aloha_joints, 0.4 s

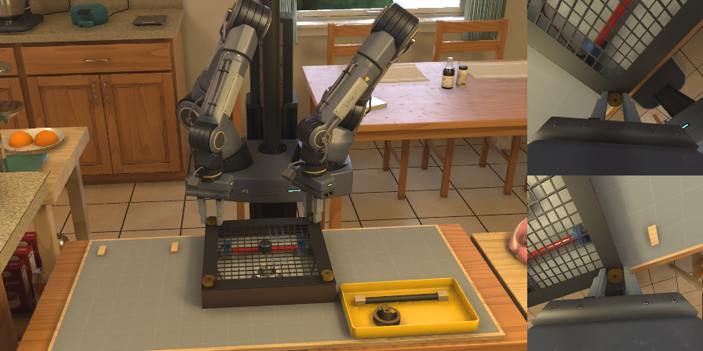R joints -61 52 -66 123 44 40 162, 366 -155 829, 0 0 -100, -21 -98 0, 31. L joints -1 35 23 124 -49 44 -168, 350 101 829, 0 0 -100, -79 -62 0, 25. Torso joints 465. Base. Camera 1688 1 1592, -90 -2 -44, -1 100 -2
[-0.024, 0.604, 0.399, 2.159, -0.860, 0.760, -2.938, 0.23, -1.063, 0.912, -1.154, 2.151, 0.760, 0.704, 2.819, 0.28, 0.465, 0.000, 0.000, 0.000]

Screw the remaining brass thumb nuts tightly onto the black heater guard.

[-0.031, 0.603, 0.391, 2.159, -0.853, 0.756, -2.907, 0.32, -1.059, 0.905, -1.146, 2.150, 0.745, 0.699, 2.794, 0.37, 0.465, 0.000, 0.000, 0.000]
